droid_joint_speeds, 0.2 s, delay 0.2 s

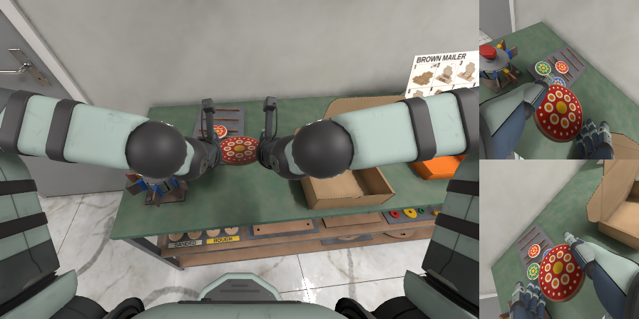R joints 131 25 81 134 70 16 111, 453 -4 1033, 48 79 -38, 52 -61 -60, 25, tips 47 87 62, 22 120 82, 3 129 85, -15 122 81. L joints 129 26 82 134 72 16 111, 451 7 1028, 48 -79 -38, -51 -61 61, 25, tips 47 -87 63, 22 -121 81, 4 -129 85, -15 -121 82. Torso joints 650. Base. Head 0 52. Camera 129 1 1376, 61 0 -79, 0 -100 0

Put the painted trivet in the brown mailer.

[0.00, 0.00, 0.00, 0.00, 0.00, 0.00, -0.01, 0.74, 0.000, 0.000, 0.000, 0.000, 0.000, 0.000, 0.005, -0.003, 0.001, 0.000, 0.000, 0.000, 0.00, 0.00, 0.00, 0.00, 0.00, 0.00, 0.00, 0.73, 0.000, 0.000, 0.000, 0.000, 0.000, 0.000, 0.000, 0.000, 0.000, 0.000, 0.000, 0.000, 0.000, -0.017, -0.043, 0.01, 0.00, 0.00]
